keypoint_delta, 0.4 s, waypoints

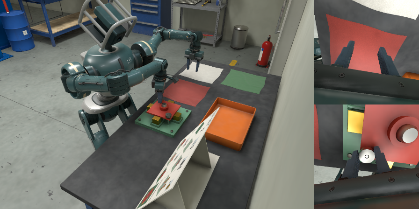R 14 736 1076, 1 100 -1, -12 -1 -99, 31. L 226 707 1378, -4 100 -7, 87 0 -49, 50. Base. Camera 819, 0 58 81, 100 1 0

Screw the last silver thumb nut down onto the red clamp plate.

R501500500506500467496500532 L500500500
